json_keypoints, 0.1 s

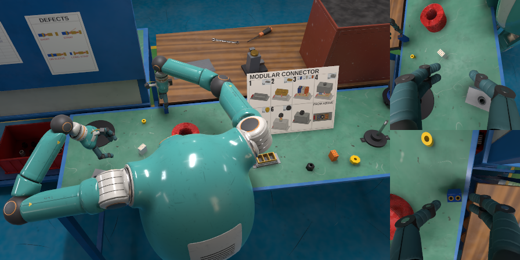R 577 -75 76, 1 1 -100, 99 -13 1, 53, tips 0 -36 146, 12 34 146, -12 35 146. L 314 226 186, 2 -54 -84, -92 33 -23, 54, tips 0 36 145, 12 -35 147, -12 -35 147. Base. Camera -519 172 1221, 59 -22 -78, -37 -93 -2
{"right": {"points": [576.3, -75.6, 196.2, 540.7, -70.4, 76.0, 613.6, -79.6, 76.4], "thumb": [0.0, -36.1, 145.7], "index": [11.5, 34.3, 146.3], "middle": [-11.5, 34.6, 146.3]}, "left": {"points": [312.1, 291.1, 287.2, 280.4, 238.7, 177.6, 348.0, 214.3, 194.6], "thumb": [0.0, 36.1, 145.4], "index": [11.5, -34.9, 146.8], "middle": [-11.5, -34.9, 146.8]}, "base": [0.0, 0.0, 0.000]}

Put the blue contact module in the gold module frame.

{"right": {"points": [576.4, -75.6, 196.5, 540.5, -70.2, 76.2, 614.0, -79.5, 76.7], "thumb": [0.0, -36.4, 145.7], "index": [11.5, 34.7, 146.3], "middle": [-11.5, 35.0, 146.3]}, "left": {"points": [331.5, 251.7, 271.2, 297.1, 215.6, 155.8, 361.5, 181.6, 171.3], "thumb": [0.0, 35.6, 144.9], "index": [11.5, -35.3, 146.9], "middle": [-11.5, -35.3, 146.9]}, "base": [-0.2, -0.2, 0.000]}
